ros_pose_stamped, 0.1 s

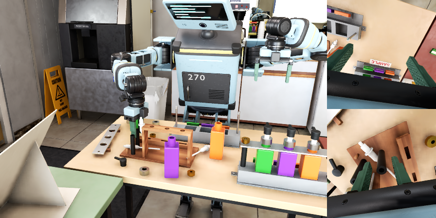R 635 -220 78, 0 0 -100, -97 25 0, 42. L 441 300 292, 0 0 -100, 0 100 0, 110. Base. Camera 1664 152 576, -91 -23 -34, -24 97 0
right_pose: {position: {x: 0.6354, y: -0.2201, z: 0.0781}, orientation: {x: 0.612, y: -0.791, z: 0.000, w: 0.001}}
right_gripper: {position: 0.0415}
left_pose: {position: {x: 0.4410, y: 0.2998, z: 0.2918}, orientation: {x: 0.001, y: -1.000, z: 0.000, w: 0.002}}
left_gripper: {position: 0.1100}
base: {forward: 0.0000, left: 0.0000, turn_left: 0.000}

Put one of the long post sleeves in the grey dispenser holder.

right_gripper: {position: 0.0015}
left_pose: {position: {x: 0.4410, y: 0.2998, z: 0.2917}, orientation: {x: 0.001, y: -1.000, z: 0.000, w: 0.003}}
